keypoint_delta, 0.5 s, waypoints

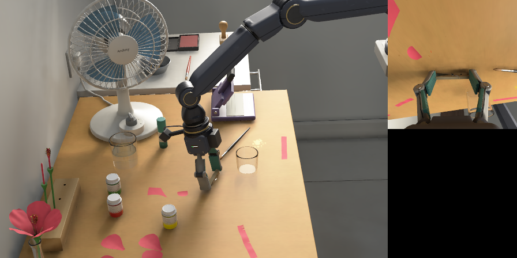R -15 933 1286, 19 98 -7, 36 0 93, 71. Camera 948, -3 52 85, 100 6 0

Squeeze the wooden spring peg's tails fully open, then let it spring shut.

R515482498423503543443503516
